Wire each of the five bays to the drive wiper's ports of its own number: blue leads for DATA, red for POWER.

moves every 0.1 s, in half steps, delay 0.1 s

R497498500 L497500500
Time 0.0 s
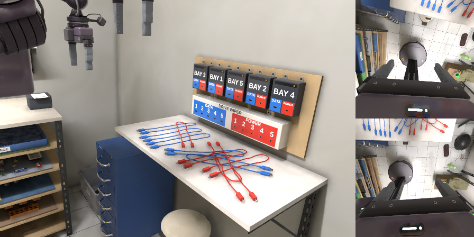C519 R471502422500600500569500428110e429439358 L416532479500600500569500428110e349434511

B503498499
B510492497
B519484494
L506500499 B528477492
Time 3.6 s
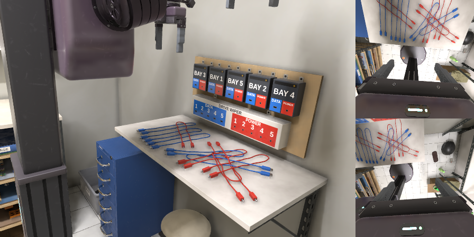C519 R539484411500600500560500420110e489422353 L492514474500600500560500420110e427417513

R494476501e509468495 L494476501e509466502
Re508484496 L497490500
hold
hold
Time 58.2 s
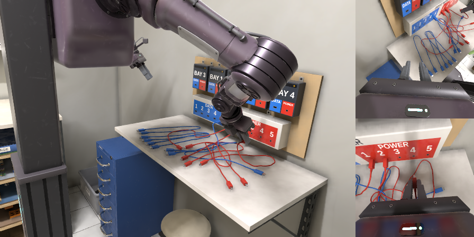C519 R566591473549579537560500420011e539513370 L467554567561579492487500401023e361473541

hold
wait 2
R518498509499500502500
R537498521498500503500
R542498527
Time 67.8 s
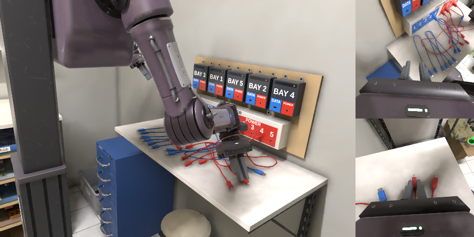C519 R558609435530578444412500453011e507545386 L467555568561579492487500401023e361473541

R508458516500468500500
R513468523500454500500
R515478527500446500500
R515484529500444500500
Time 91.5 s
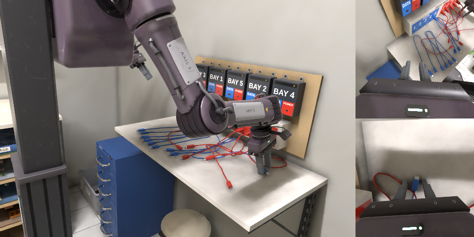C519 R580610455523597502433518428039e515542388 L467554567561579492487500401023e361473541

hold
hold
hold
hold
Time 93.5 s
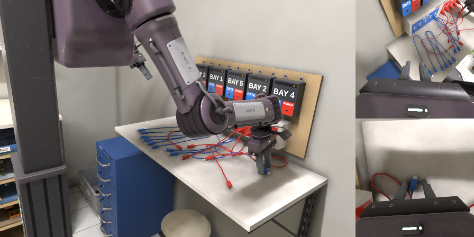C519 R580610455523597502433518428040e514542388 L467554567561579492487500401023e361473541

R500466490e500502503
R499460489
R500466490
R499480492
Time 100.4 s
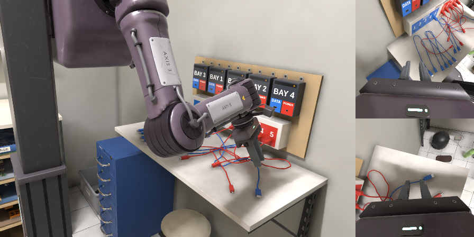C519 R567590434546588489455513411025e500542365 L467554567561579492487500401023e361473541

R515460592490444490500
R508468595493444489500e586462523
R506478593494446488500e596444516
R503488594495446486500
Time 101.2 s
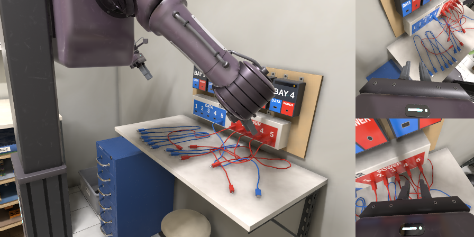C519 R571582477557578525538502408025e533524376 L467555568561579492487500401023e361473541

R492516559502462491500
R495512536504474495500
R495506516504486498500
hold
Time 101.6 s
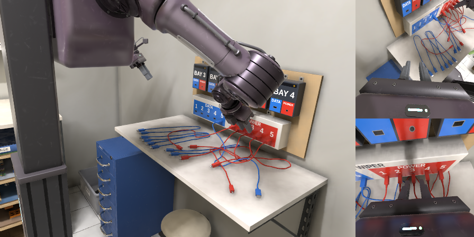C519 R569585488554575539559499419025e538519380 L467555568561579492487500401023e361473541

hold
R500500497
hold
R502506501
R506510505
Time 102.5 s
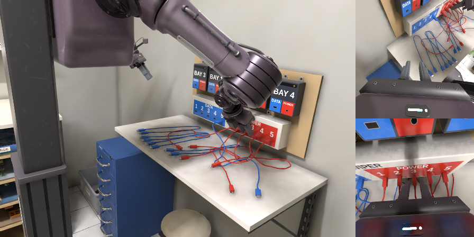C519 R571589490553574540561500420025e538520383 L467555568561579492487500401023e361473541

R504506501
hold
hold
R500498497
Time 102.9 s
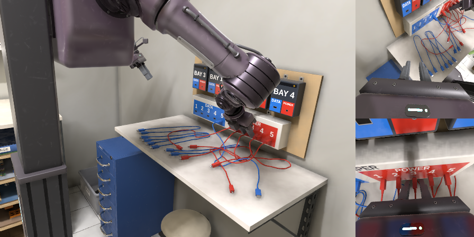C519 R573591492553574541561500420025e537521384 L467554567561579492487500401023e361473541

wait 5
R500498497500502500474
hold
R498498499
Re506494505
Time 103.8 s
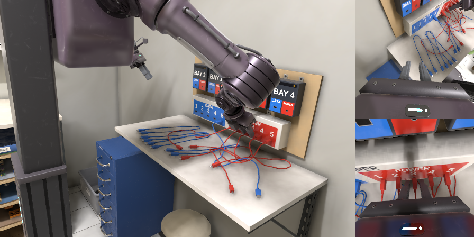C519 R573591492554574540560500420025e537521385 L467554567561579492487500401023e361473541

R500498497
hold
hold
hold
hold
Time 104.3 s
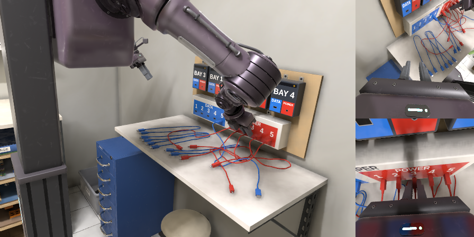C519 R573591492553575540560500420010e538520385 L467554567561579492487500401023e361473541

hold
R504498501500498500500
R509500502500498503500
R515500507
R520500510
R520502510
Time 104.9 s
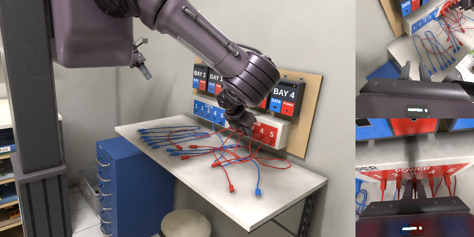C519 R573591492552576540561500421010e538520386 L466554567561579492486500401023e361473541

hold
hold
R518500509
R521500512
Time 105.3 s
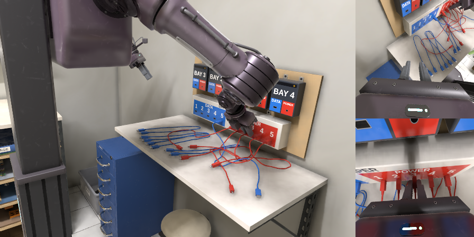C519 R574591492552576540561500421010e538521386 L467554567561579492487500401023e361473541

R523502513
R521500512
R514500505
R504498498
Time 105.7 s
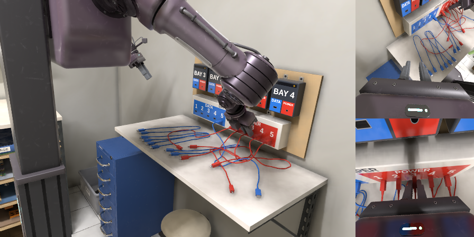C519 R574591492552576540561500421010e538521387 L466554567561579492487500401023e361473541

R500498497
R498498496501500498500
R498498496
hold
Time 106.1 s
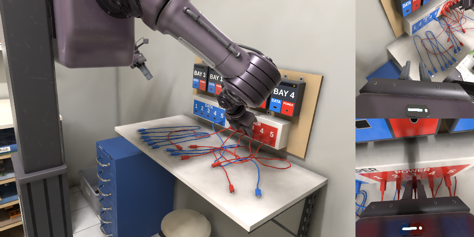C519 R574591492552575540561500421010e538521385 L467555568561579492487500401023e361473541

hold
hold
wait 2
R496498495500500500512
hold
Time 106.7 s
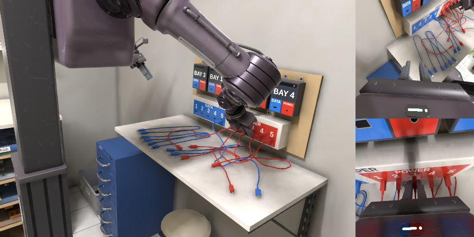C519 R574591492552575540561500421010e538520385 L467555568561579492487500401023e360473541

hold
hold
hold
hold
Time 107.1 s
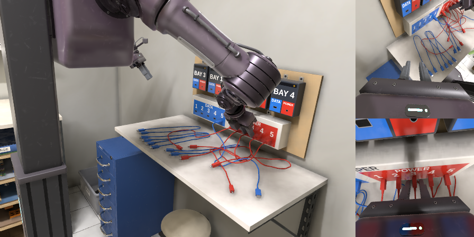C519 R573591492552575540561500421022e538520385 L467554567561579492486500401023e360473541

hold
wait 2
R500498497
hold
R495492494500500500503
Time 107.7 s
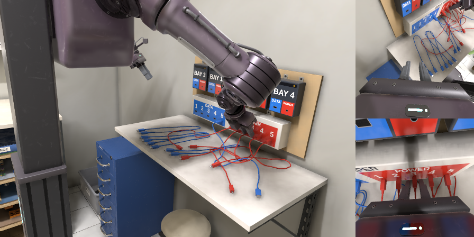C519 R573591492552575540561500421022e538520385 L467554567561579492487500401023e361473541

R487484487500498500500
R476478479500492500500
R465474467499480502500
R457482461498468503500
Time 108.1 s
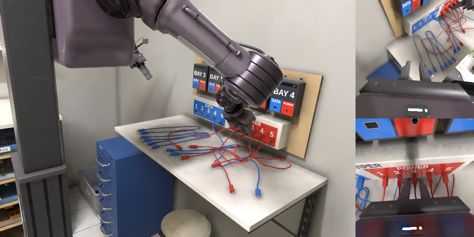C519 R571589490551575541563500422026e538519381 L467555568561579492487500401023e361473541

R455496460496456505500
R455506460495448504500e505462451
R458510463495446504500e506462459
R459510465495444504500
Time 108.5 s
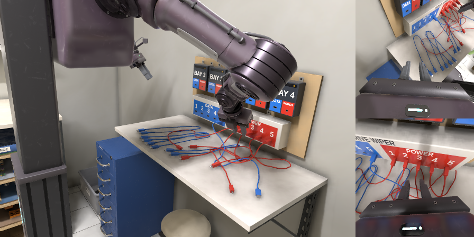C519 R561587482534578553584500446025e539512369 L467554567561579492487500401023e361473541

R460510467493444502500
R463508466493444502500
R465508467493446502500
R468508470493446499500
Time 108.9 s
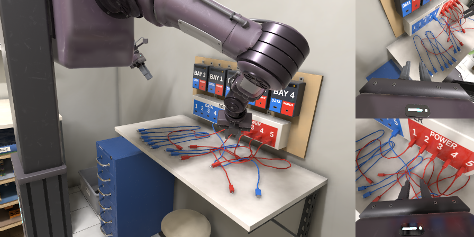C519 R553589475512581558598500480025e539506363 L467554567561579492487500401023e361473541

R471510472493446499500
R474510475493446499500
R473510476493444499500
R476508479494444498500
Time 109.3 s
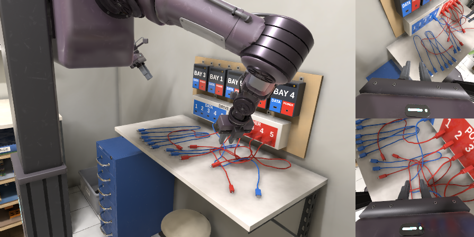C519 R545592469486584552596500527025e541504364 L467554567561579492487500401023e361473541

R479508481495446496500e518492539
R479508481495446496500
R483508482494446495500
R485510483494446495500
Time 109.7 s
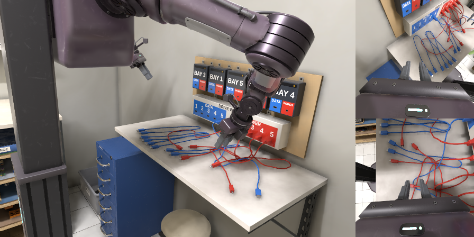C519 R541594465468587539577500564025e544503372 L467554567561579492487500401023e361473541

R487510487496444495500
R489508489496444495500
R493508489498446493500
R495508491498446493500
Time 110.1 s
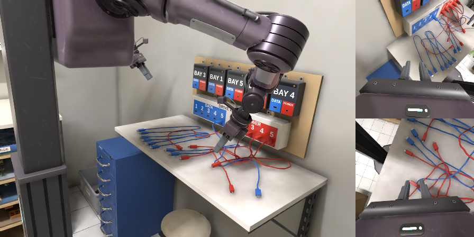C519 R538596462459589520543500590025e547502384 L467555567561579492487500401023e361473541

R496508492498446493500
R499508494499446492500
R501510496501446493500
R502510497501446493500e501480567
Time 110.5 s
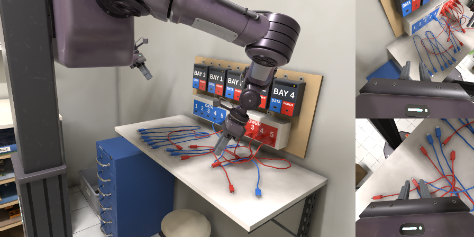C519 R537598461459591501503500600025e549501396 L467555567561579492487500401023e361473541

R506508499501448493500e500470566
R506504499501458496500e497478553
R503504500502472497500
R502502497501484498500
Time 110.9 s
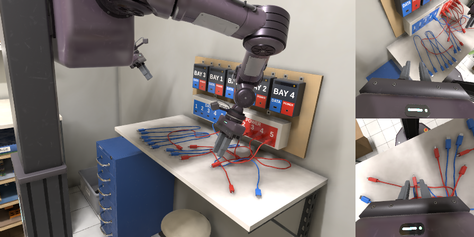C519 R538600461466593487465500594025e549496408 L467555568561579492487500401023e361473541

R501500496
R500500497500498500500
hold
hold
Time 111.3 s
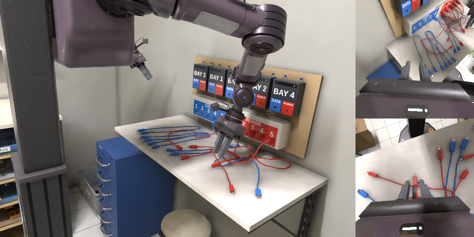C519 R539600461467593485458500591025e548495410 L467554567561579492487500401023e361473541

hold
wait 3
R498500496
hold
hold
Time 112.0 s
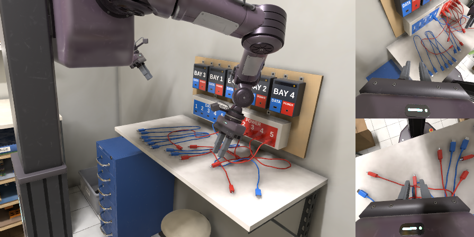C519 R539600461467593485458500591025e548495410 L467554567561579492487500401023e361473541

hold
R498506496
R499516494
R498530496499500504500
R497538498498500506500
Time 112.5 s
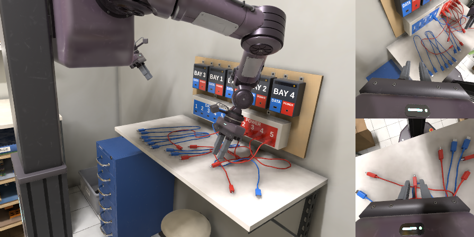C519 R538602461467593485458500591025e548496411 L467554567561579492487500401023e361473541

R497532498
R498522496499500502500
R498510496
hold
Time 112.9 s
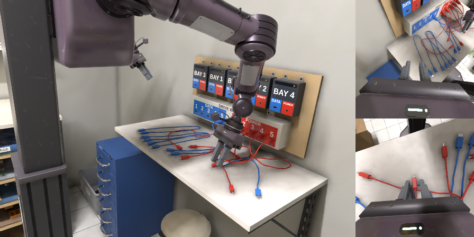C519 R538609461465592484458500591025e545501415 L467555568561579492487500401023e361473541

hold
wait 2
R500500497500500500474
hold
hold
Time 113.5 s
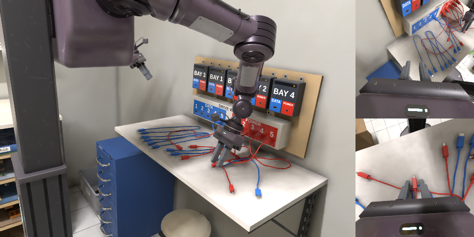C519 R538610461464592483458500591025e545501415 L467554567561579492487500401023e361473541

R500498497
hold
hold
hold
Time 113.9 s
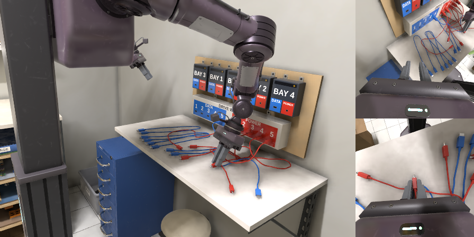C519 R538610461464592483458500591011e545501415 L467554567561579492487500401023e361473541

hold
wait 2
R496486495500502500500
R490474490500506500500
R475466480502518501500
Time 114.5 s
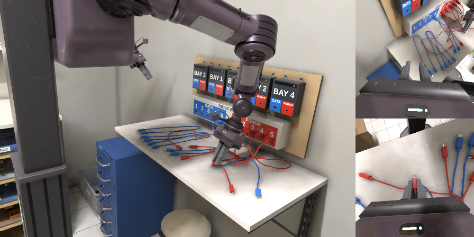C519 R538608460464592484459500591010e546501414 L467555568561579492487500401023e361473541

R458462470500532503500
R443466459499544502500
R434474454499550502500
R440476456502554501500
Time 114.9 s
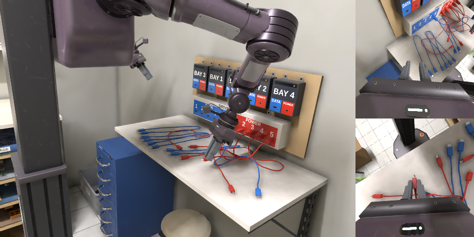C519 R530601455461592492480501598010e549499398 L467554567561579492486500401023e360473541

R456476466502556501500
R486474479500556503500
R516470492500554503500
R536468503502554504500
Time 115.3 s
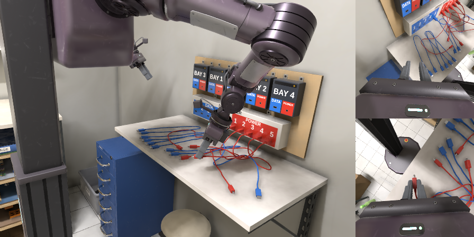C519 R521596448461592509522500597010e547498376 L467554567561579492486500401023e361473541

R545468507502554504500e490480457
R549468508500554503500e491478463
R551468509502554501500
R548468510503556502500
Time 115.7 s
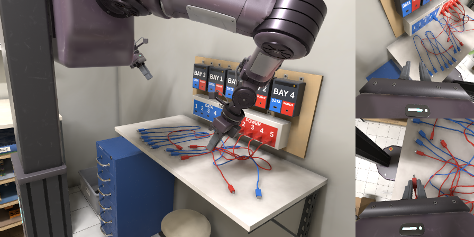C519 R532588450467590527564500577010e544494365 L467554567561579492486500401023e361473541

R547468508503556502500
R548466507503554500500
R549466508503554500500
R548468510503554500500
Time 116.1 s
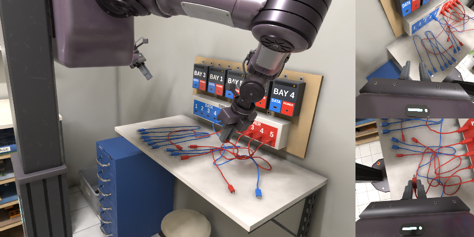C519 R543581452481589540590500543010e541491357 L467554567561579492487500401023e361473541

R548468510503554500500
R548468510503556500500
R548466510503556500500
R549466508503554500500
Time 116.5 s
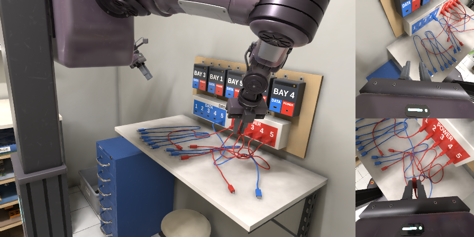C519 R552575454497589546600499507010e539489353 L467554567561579492487500401023e361473541

R549466508503554500500
R548466510503554500500
R548468510503554500500e514496521
R548466510502556497500
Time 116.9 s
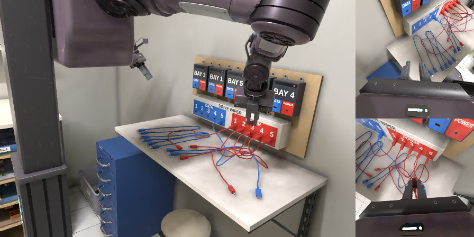C519 R565567456519587545592500461011e539488353 L467554567561579492487500401023e361473541

R548468510502554497500
R547472508501550498500
R544476509501546498500
R534484509501532498500
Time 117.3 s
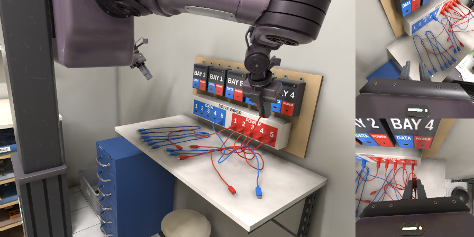C519 R576560459536586535570500429011e543489359 L467554567561579492487500401023e361473541

R521494506501518498500
R509498502
R503498500500502500500
hold
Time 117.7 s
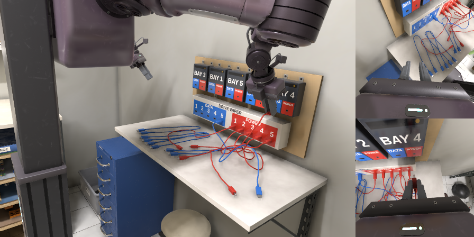C519 R580559460541586530561499420011e545490365 L467554567561579492487500401023e361473541

hold
hold
hold
hold
R519500508502500501500
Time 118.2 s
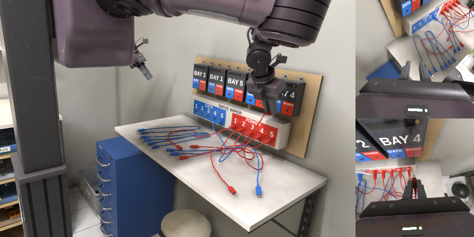C519 R580559461541586530560499420010e545490365 L467554567561579492487500401023e361473541

R541502519
R546502526
R539500528
R528498522
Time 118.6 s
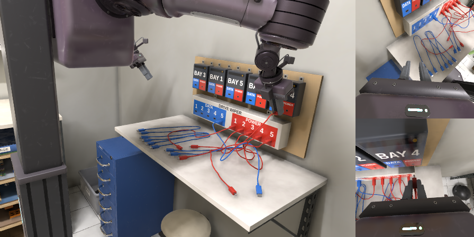C519 R588560465540586531560500420010e547491369 L467554567561579492487500401023e361473541

R520496513e508496526
R514496508
R512498507
R514500508
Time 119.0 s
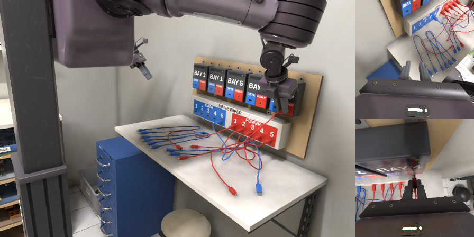C519 R593560469540586531560500420010e548491374 L467554567561579492487500401023e361473541

R514498508
R519500512
R520502513
R519502512
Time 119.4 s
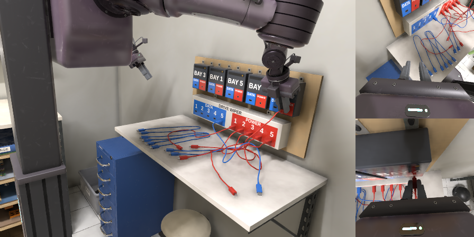C519 R594559470540587530561500420010e549491377 L466554567561579492486500401023e361473541

hold
hold
hold
R515502509
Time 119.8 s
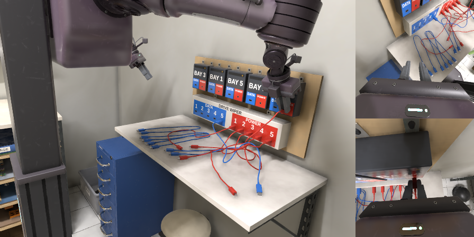C519 R595559470539587530561500420010e549491378 L467554567561579492487500401023e361473541

R519504512
R520504513
R519502512
R511502506
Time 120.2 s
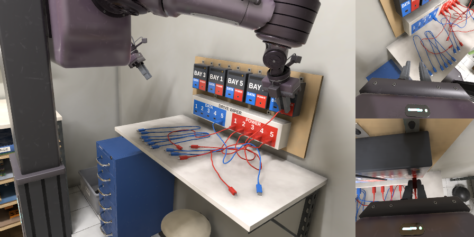C519 R595559470539587530561500420010e549491379 L466554567561579492486500401023e361473541

R501500498
R498500496
R495500496
R495500496
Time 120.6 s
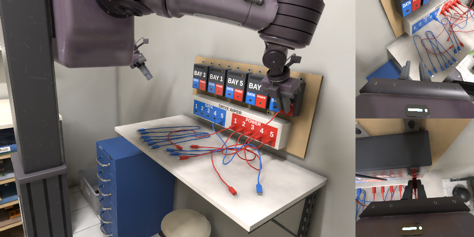C519 R595560470540586531560500420010e549491377 L467555568561579492487500401023e361473541

hold
hold
hold
R495500496499500502512
hold
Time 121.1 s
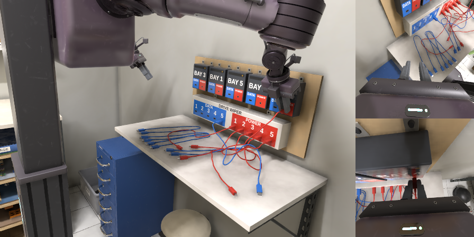C519 R595560470541586531560500420010e549491376 L467554568561579492487500401023e361473541

hold
hold
hold
hold
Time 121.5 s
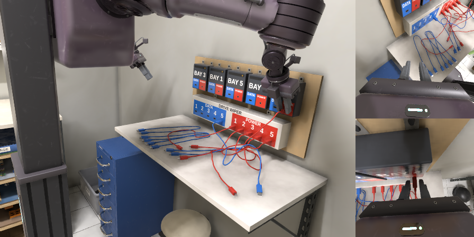C519 R594560470540586530560500420022e549491376 L467554567561579492486500401023e360473541

R500498497
hold
hold
hold
